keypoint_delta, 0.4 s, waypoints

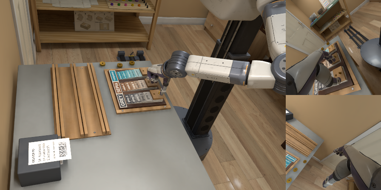R -47 373 1086, 0 100 0, -95 0 -30, 96, tips 15 -12 123, 21 106 124, 4 106 125, -13 107 122, -28 104 102. L 178 669 804, 0 100 1, 38 1 -92, 57, tips 15 -10 125, 24 -82 126, 7 -82 126, -10 -40 60, -22 -40 54. Camera 731, 11 67 74, 99 -17 0

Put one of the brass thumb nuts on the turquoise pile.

L467482569526500523474501475t500498500i500501500m500501500r500500504l501501505
